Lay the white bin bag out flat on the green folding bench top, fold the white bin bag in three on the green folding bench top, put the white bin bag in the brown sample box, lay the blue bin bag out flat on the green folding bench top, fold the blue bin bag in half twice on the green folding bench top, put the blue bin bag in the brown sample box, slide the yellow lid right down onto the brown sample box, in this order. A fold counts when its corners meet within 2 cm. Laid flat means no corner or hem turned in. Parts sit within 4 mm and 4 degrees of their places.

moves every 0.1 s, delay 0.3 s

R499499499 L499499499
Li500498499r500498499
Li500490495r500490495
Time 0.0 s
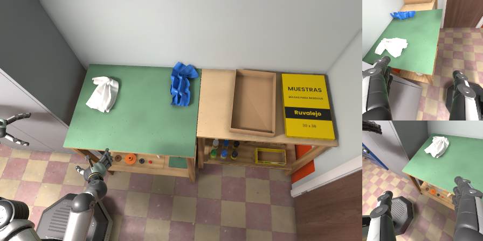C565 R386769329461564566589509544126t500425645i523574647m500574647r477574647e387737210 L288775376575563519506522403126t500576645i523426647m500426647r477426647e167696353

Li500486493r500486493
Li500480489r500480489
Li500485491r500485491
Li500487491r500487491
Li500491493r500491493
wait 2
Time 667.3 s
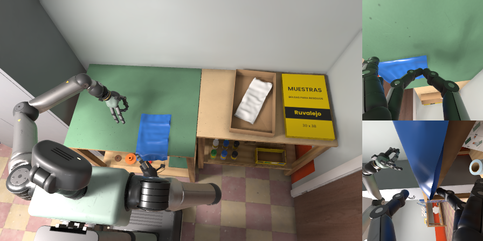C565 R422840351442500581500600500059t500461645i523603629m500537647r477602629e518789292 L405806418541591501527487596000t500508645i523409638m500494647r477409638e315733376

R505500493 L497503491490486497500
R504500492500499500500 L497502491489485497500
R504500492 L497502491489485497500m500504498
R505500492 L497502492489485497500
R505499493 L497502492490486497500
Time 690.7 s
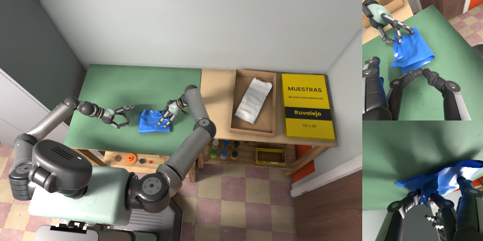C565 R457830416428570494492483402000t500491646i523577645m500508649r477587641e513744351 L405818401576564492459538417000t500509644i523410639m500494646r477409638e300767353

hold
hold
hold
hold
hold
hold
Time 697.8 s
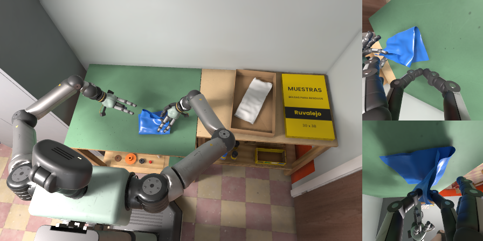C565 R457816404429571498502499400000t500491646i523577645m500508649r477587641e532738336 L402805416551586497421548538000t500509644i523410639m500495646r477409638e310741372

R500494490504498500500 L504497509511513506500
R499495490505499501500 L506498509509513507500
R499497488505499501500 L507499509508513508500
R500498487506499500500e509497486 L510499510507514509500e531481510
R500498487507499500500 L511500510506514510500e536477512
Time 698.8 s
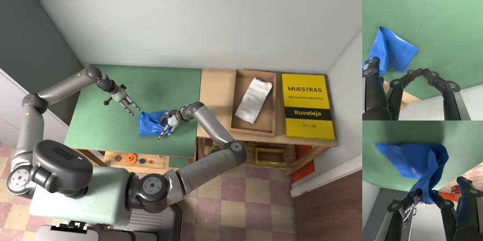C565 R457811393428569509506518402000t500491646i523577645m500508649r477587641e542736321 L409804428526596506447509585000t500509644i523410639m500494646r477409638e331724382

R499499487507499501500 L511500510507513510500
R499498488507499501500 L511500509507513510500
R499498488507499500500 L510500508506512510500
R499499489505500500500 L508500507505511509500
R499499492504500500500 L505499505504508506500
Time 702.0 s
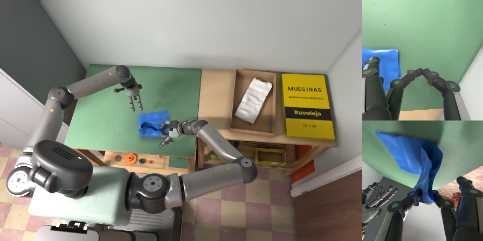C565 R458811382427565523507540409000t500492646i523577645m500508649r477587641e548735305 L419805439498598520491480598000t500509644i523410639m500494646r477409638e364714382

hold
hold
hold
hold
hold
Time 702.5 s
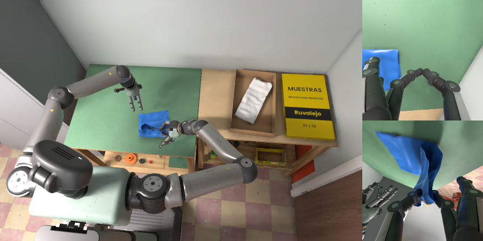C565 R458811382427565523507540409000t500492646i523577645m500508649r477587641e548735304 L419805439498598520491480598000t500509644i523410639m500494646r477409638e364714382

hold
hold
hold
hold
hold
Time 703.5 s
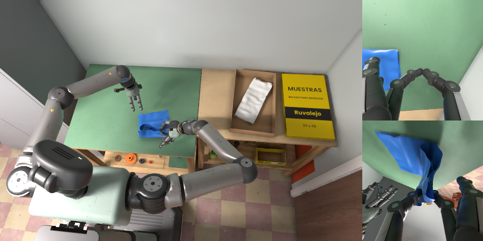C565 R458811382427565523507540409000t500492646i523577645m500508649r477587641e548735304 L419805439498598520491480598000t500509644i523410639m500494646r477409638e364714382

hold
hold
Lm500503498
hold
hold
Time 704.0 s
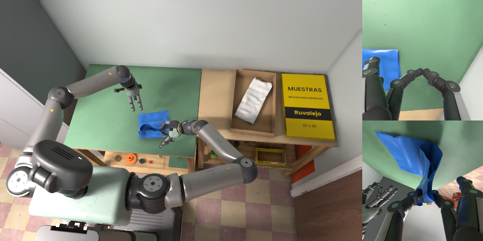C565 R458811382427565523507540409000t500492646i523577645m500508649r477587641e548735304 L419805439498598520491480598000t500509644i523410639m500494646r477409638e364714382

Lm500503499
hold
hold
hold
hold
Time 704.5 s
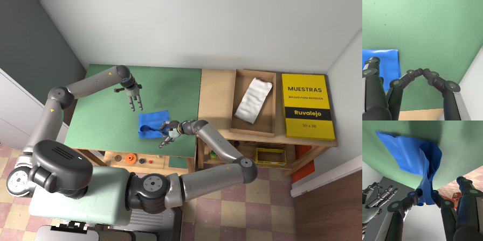C565 R458811382427565523507540409000t500492646i523577645m500508649r477587641e548735304 L419805439498598520491480598000t500509644i523410639m500494646r477409638e364714382

hold
hold
hold
hold
hold
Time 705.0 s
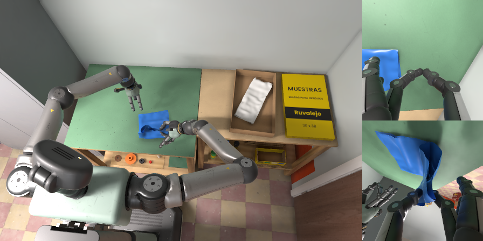C565 R458811382427565523507540409000t500492646i523577645m500508649r477587641e548735304 L419805439498598520491480598000t500509644i523410639m500494646r477409638e364714382

hold
hold
Lm500504498
hold
hold
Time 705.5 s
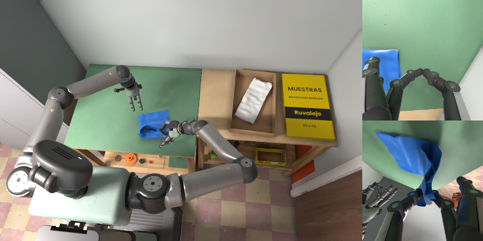C565 R458811382427565523507540409000t500492646i523577645m500508649r477587641e548735304 L419805439498598520491480598000t500509644i523410639m500494646r477409638e364714382

Lm500504499
hold
hold
hold
hold
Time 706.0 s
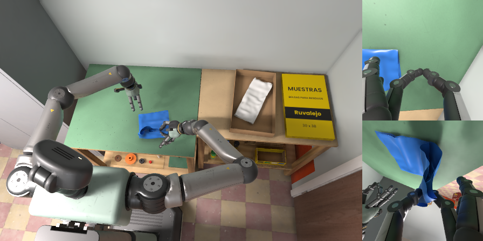C565 R458811382427565523507540409000t500492646i523577645m500508649r477587641e548735304 L419805439498598520491480598000t500509644i523410639m500494646r477409638e364714382

hold
hold
hold
hold
hold
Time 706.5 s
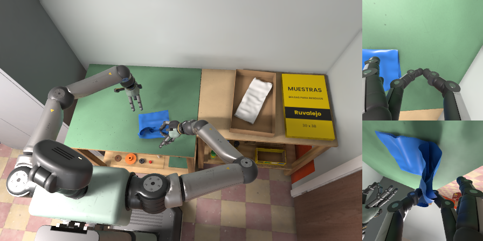C565 R458811382427565523507540409000t500492646i523577645m500508649r477587641e548735304 L419805439498598520491480598000t500509644i523410639m500494646r477409638e364714382

hold
hold
hold
hold
hold
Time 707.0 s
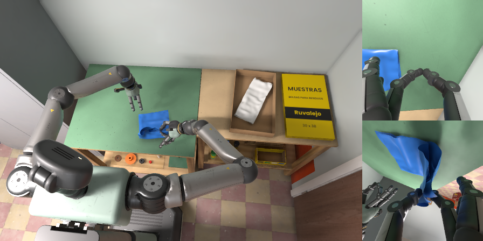C565 R458811382427565523507540409000t500492646i523577645m500508649r477587641e548735304 L419805439498598520491480598000t500509644i523410639m500494646r477409638e364714382

Lm500503498
hold
hold
hold
hold
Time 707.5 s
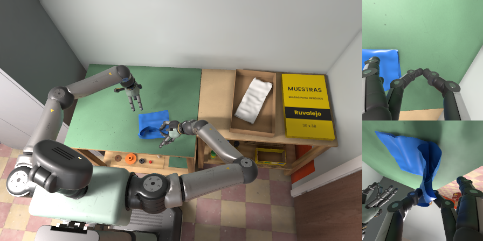C565 R458811382427565523507540409000t500492646i523577645m500508649r477587641e548735304 L419805439498598520491480598000t500509644i523410639m500495646r477409638e364714382

hold
hold
hold
hold
hold
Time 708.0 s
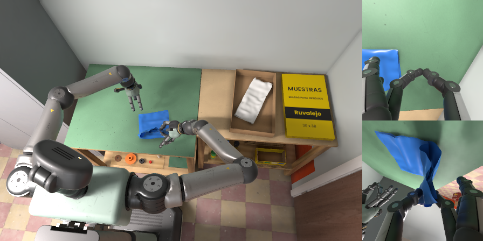C565 R458811382427565523507540409000t500492646i523577645m500508649r477587641e548735304 L419805439498598520491480598000t500509644i523410639m500494646r477409638e364714382

hold
hold
hold
hold
hold
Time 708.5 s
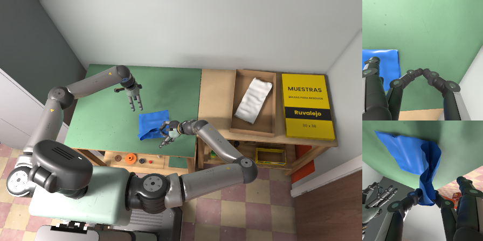C565 R458811382427565523507540409000t500492646i523577645m500508649r477587641e548735304 L419805439498598520491480598000t500509644i523410639m500494646r477409638e364714382

hold
hold
hold
hold
hold
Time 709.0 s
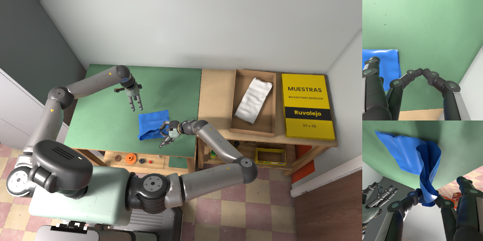C565 R458811382427565523507540409000t500492646i523577645m500508649r477587641e548735304 L419805439498598520491480598000t500509644i523410639m500494646r477409638e364714382

hold
hold
hold
hold
hold
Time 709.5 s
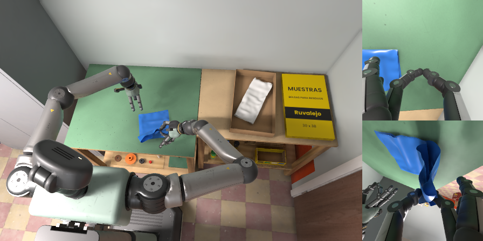C565 R458811382427565523507540409000t500492646i523577645m500508649r477587641e548735304 L419805439498598520491480598000t500509644i523410639m500494646r477409638e364714382

hold
hold
hold
hold
hold
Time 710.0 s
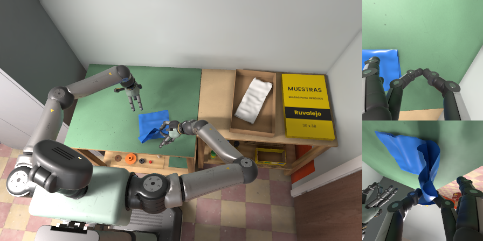C565 R458811382427565523507540409000t500492646i523577645m500508649r477587641e548735304 L419805439498598520491480598000t500509644i523410639m500494646r477409638e364714382

hold
hold
hold
hold
hold
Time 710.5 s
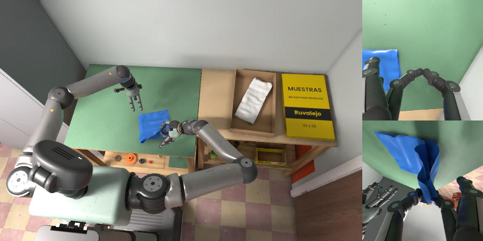C565 R458811382427565523507540409000t500492646i523577645m500508649r477587641e548735304 L419805439498598520491480598000t500509644i523410639m500494646r477409638e364714382

Lm500504499
hold
hold
hold
hold
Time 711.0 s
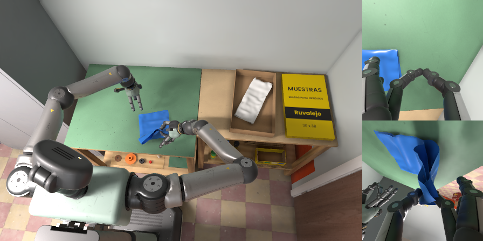C565 R458811382427565523507540409000t500492646i523577645m500508649r477587641e548735304 L419805439498598520491480598000t500509644i523410639m500494646r477409638e364714382

hold
hold
hold
hold
hold
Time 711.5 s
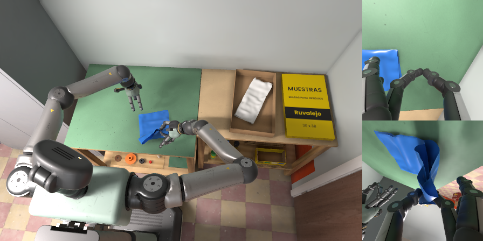C565 R458811382427565523507540409000t500492646i523577645m500508649r477587641e548735304 L419805439498598520491480598000t500509644i523410639m500494646r477409638e364714382

hold
hold
hold
hold
hold
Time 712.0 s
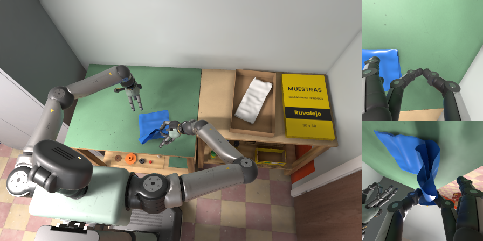C565 R458811382427565523507540409000t500492646i523577645m500508649r477587641e548735304 L419805439498598520491480598000t500509644i523410639m500494646r477409638e364714382

hold
hold
hold
hold
hold
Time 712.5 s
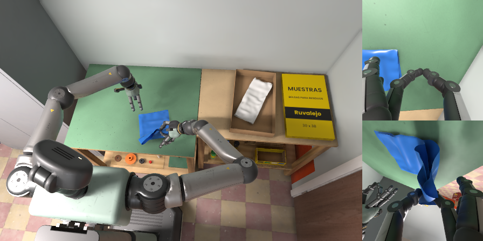C565 R458811382427565523507540409000t500492646i523577645m500508649r477587641e548735304 L419805439498598520491480598000t500509644i523410639m500494646r477409638e364714382

hold
hold
hold
hold
hold
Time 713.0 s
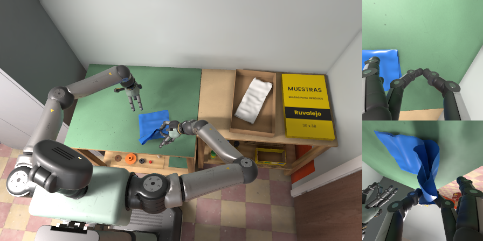C565 R458811382427565523507540409000t500492646i523577645m500508649r477587641e548735304 L419805439498598520491480598000t500509644i523410639m500494646r477409638e364714382

hold
hold
hold
hold
hold
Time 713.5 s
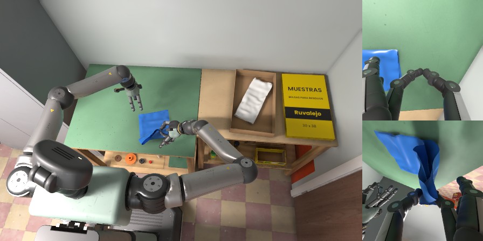C565 R458811382427565523507540409000t500492646i523577645m500508649r477587641e548735304 L419805439498598520491480598000t500509644i523410639m500494646r477409638e364714382

Lm500503498
hold
hold
Lm500503499
hold
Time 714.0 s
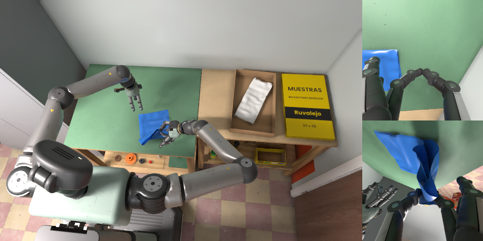C565 R458811382427565523507540409000t500492646i523577645m500508649r477587641e548735304 L419805439498598520491480598000t500509644i523410639m500494646r477409638e364714382

hold
hold
hold
hold
hold
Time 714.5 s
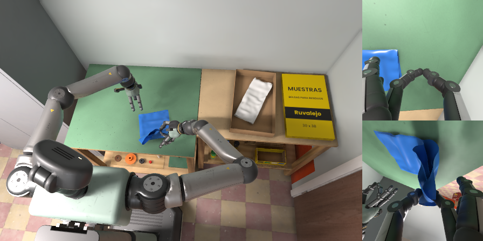C565 R458811382427565523507540409000t500492646i523577645m500508649r477587641e548735304 L419805439498598520491480598000t500509644i523410639m500494646r477409638e364714382

hold
hold
hold
hold
Lm500504498
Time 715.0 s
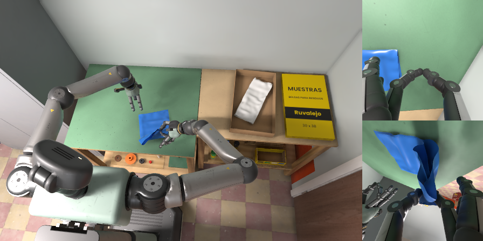C565 R458811382427565523507540409000t500492646i523577645m500508649r477587641e548735304 L419805439498598520491480598000t500509644i523410639m500494646r477409638e364714382

hold
hold
Lm500504499
hold
hold
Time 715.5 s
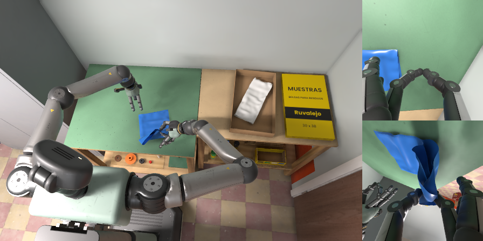C565 R458811382427565523507540409000t500492646i523577645m500508649r477587641e548735304 L419805439498598520491480598000t500509644i523410639m500494646r477409638e364714382

hold
hold
hold
hold
hold
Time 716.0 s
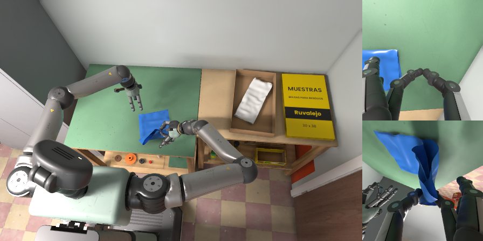C565 R458811382427565523507540409000t500492646i523577645m500508649r477587641e548735304 L419805439498598520491480598000t500509644i523410639m500494646r477409638e364714382

hold
hold
hold
hold
hold
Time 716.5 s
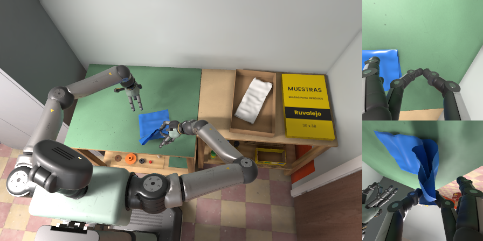C565 R458811382427565523507540409000t500492646i523577645m500508649r477587641e548735304 L419805439498598520491480598000t500509644i523410639m500494646r477409638e364714382

hold
Lm500503498
hold
hold
hold
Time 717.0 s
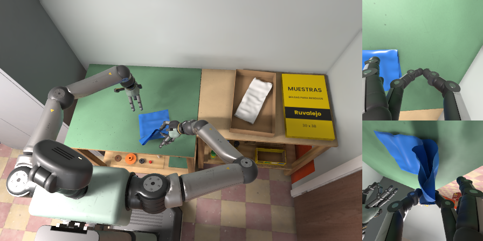C565 R458811382427565523507540409000t500492646i523577645m500508649r477587641e548735304 L419805439498598520491480598000t500509644i523410639m500494646r477409638e364714382

hold
hold
hold
hold
hold
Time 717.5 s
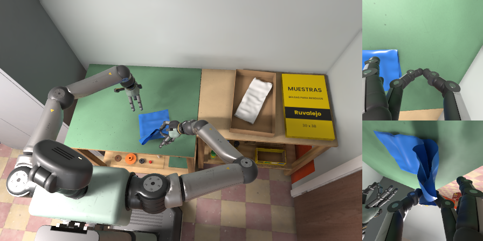C565 R458811382427565523507540409000t500492646i523577645m500508649r477587641e548735304 L419805439498598520491480598000t500509644i523410639m500494646r477409638e364714382

hold
hold
hold
hold
hold
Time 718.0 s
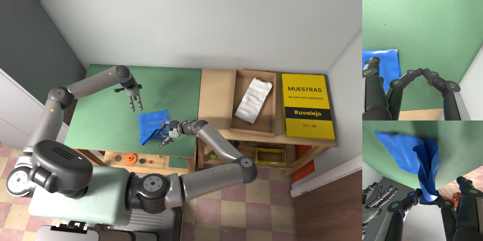C565 R458811382427565523507540409000t500492646i523577645m500508649r477587641e548735304 L419805439498598520491480598000t500509644i523410639m500494646r477409638e364714382

hold
hold
hold
hold
hold
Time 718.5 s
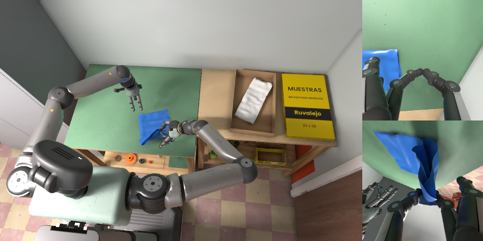C565 R458811382427565523507540409000t500492646i523577645m500508649r477587641e548735304 L419805439498598520491480598000t500509644i523410639m500494646r477409638e364714382

hold
hold
hold
hold
hold
